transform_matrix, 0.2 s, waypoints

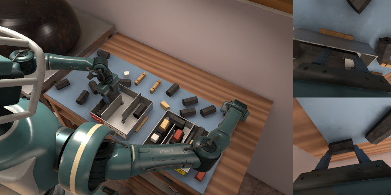R 559 -638 48, 51 -14 -85, 26 97 0, 70. L 464 -68 52, -6 -20 -98, 96 -28 0, 70. Base. Camera -118 -409 944, 57 17 -80, 30 -95 1
right matrix: -0.818 0.262 0.512 0.559 0.220 0.965 -0.141 -0.638 -0.532 -0.002 -0.847 0.048; gripper: 0.070
left matrix: 0.270 0.961 -0.057 0.464 0.939 -0.276 -0.203 -0.068 -0.211 0.001 -0.977 0.052; gripper: 0.070
base: 0.000 0.000 0.000

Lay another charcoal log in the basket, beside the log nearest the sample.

right matrix: -0.818 0.262 0.513 0.559 0.220 0.965 -0.142 -0.638 -0.532 -0.003 -0.847 0.054; gripper: 0.065
left matrix: 0.270 0.961 -0.060 0.456 0.941 -0.276 -0.195 -0.066 -0.204 -0.004 -0.979 0.052; gripper: 0.065
